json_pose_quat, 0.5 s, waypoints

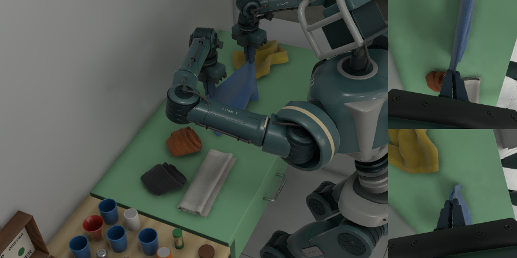R 483 -134 938, -2 -1 -100, -100 1 2, 4. L 477 83 939, -2 0 -100, -100 0 2, 4. Base. Camera -533 1157 2174, 52 -51 -68, -75 -66 -8
{"right": {"position": [0.483, -0.134, 0.938], "rotation": [0.008, 0.704, -0.710, -0.003], "gripper": 0.004}, "left": {"position": [0.477, 0.083, 0.939], "rotation": [0.007, 0.708, -0.706, -0.009], "gripper": 0.004}, "base": [0.000, 0.000, 0.000]}

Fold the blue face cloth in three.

{"right": {"position": [0.465, -0.111, 0.968], "rotation": [0.032, 0.755, -0.655, -0.023], "gripper": 0.000}, "left": {"position": [0.430, 0.103, 0.967], "rotation": [0.032, 0.756, -0.653, -0.030], "gripper": 0.000}}
